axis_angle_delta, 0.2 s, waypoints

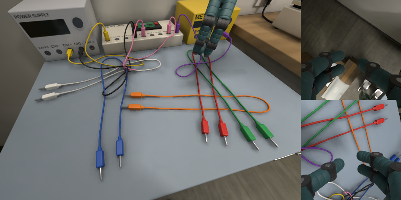R 397 -194 98, -34 31 -89, -75 48 46, 19, tips 0 -19 145, 12 17 146, -12 17 146. L 449 424 240, 14 31 -94, 53 -82 -19, 18, tips 0 18 146, 12 -18 147, -12 -17 147. Base. Head -15 52. Camera 181 -19 235, 59 -15 -79, -25 -97 0

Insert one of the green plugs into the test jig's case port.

right position: -5.5 -1.5 -0.5; rotation: -0.52 0.72 -0.45 14.1; gripper: 1.9; index: 0.0 0.0 0.0; middle: 0.0 0.0 0.0
left position: 0.0 0.0 -0.1; rotation: 0.28 0.96 -0.05 0.1; gripper: 1.8; thumb: 0.0 0.0 0.0; index: 0.0 -0.1 0.0; middle: 0.0 0.0 0.0
base: 0.0 0.0 0.0
head: 0.2 0.0
